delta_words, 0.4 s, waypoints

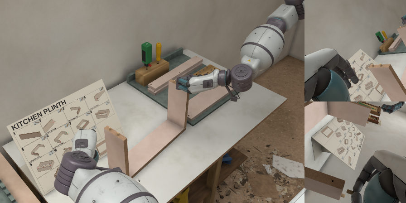R 122 804 1124, -59 27 76, -80 -6 -60, 0, tips 25 45 133, 27 67 136, 9 54 84. L -188 778 682, -6 92 39, 15 39 -91, 50, tips 21 -23 153, 30 -94 154, 6 -93 155. Base. Camera 1078, 0 63 77, 100 0 0

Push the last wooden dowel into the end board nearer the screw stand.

R right 3 down 4 away 1 open 1t500502499i500497499m500500500 L right 0 open 1t500500500i500500500 B500500500
